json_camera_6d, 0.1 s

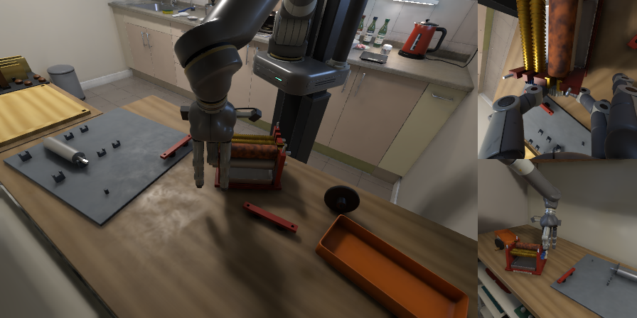R -64 -32 596, -6 45 89, -2 89 -45, 30, tips 0 -27 175, 30 107 171, 0 26 178, -30 100 175. Base. Camera 480, 7 -76 -65
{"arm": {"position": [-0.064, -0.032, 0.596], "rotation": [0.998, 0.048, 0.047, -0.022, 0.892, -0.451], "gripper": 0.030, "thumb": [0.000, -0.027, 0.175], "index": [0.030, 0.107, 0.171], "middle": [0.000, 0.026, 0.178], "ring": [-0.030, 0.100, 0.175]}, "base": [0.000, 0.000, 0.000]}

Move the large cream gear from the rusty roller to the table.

{"arm": {"position": [-0.064, -0.033, 0.596], "rotation": [0.998, 0.048, 0.048, -0.021, 0.891, -0.453], "gripper": 0.015, "thumb": [0.000, 0.000, 0.163], "index": [0.030, 0.104, 0.173], "middle": [0.000, -0.017, 0.156], "ring": [-0.030, 0.099, 0.175]}, "base": [0.000, 0.000, 0.000]}
